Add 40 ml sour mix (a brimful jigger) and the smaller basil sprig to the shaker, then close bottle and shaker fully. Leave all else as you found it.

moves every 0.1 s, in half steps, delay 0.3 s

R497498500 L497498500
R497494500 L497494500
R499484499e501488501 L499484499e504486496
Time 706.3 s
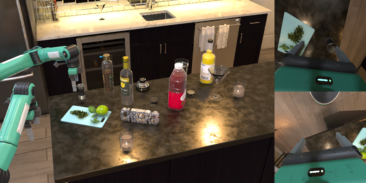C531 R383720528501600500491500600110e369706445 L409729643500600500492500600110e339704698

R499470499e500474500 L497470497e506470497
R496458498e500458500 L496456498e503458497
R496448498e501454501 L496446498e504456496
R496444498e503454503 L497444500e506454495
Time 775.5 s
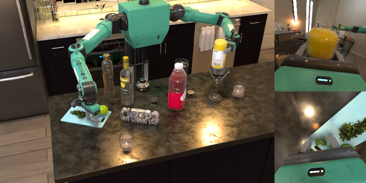C531 R438755590500600500432500573060e409691679 L628702702434500425425500566080e667697837

hold
hold
R498498504500500500497
R498498504500500500496
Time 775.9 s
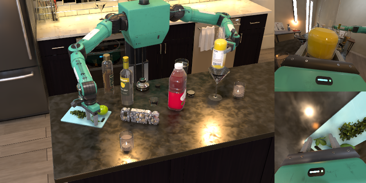C531 R439755590500600500432500573060e409690679 L628702702434500425425500566080e667697837

R497498503500500500497
hold
R498496504500500500497
R498496504
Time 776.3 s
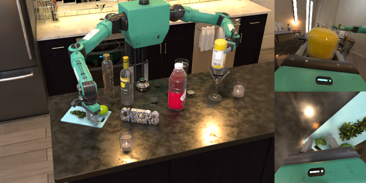C531 R438755590500600500432500573054e409690679 L628702702434500425425500566080e667697837

R497498503499500499497
hold
R498498504500500500497
hold
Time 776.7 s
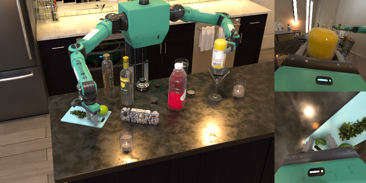C531 R438755590500600500432500573048e409690679 L628702702434500425425500566080e667697837

R500498503500500500497
hold
hold
hold
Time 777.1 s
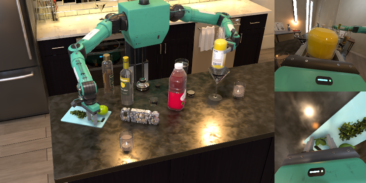C531 R439755590500600500432500573045e409690679 L628702702434500425425500566080e667697837

R497486503
R497474503
R500454503e501478499
R507438502496496501500
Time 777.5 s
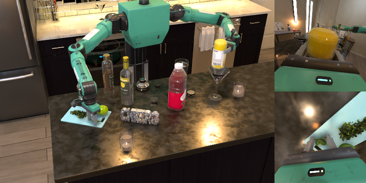C531 R439755590500600500432500573045e409690679 L628702702434500425425500566080e667697837

R533422497483484502500
R562418494472468505500
R589422496466456502500
R609430502465448497500
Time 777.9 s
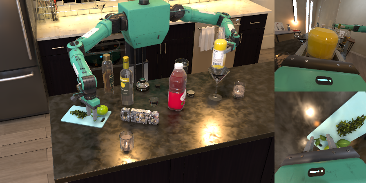C531 R441742589499600495428503570045e407685680 L628702702434500425425500566080e667697837

R619436510469444490500e499490501
R621440518476444486500e506492497
R619438525482448484500e514494492
R618438532488452484500e526494484
